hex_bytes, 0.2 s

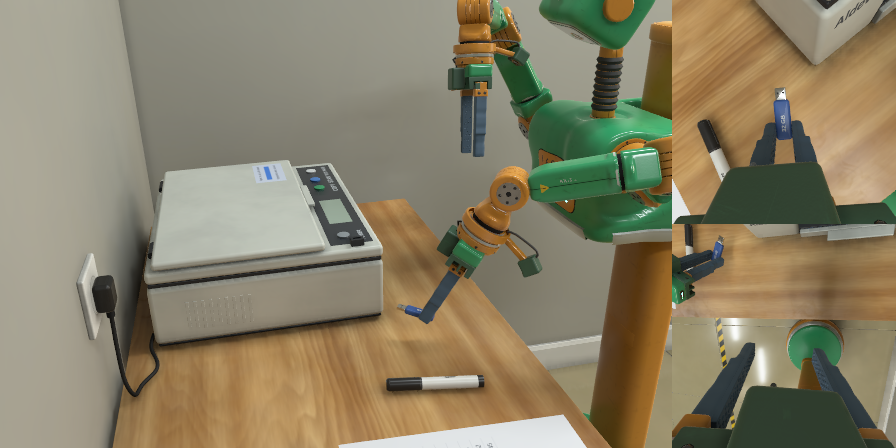R 222 327 1045, -2 98 -21, -8 21 97, 64. L 122 512 822, -45 89 10, 38 8 92, 17. Camera 571, -2 40 91, 100 4 0

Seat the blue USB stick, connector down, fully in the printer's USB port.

93C687894A848359444668E77C46888B49FCA8EFF4
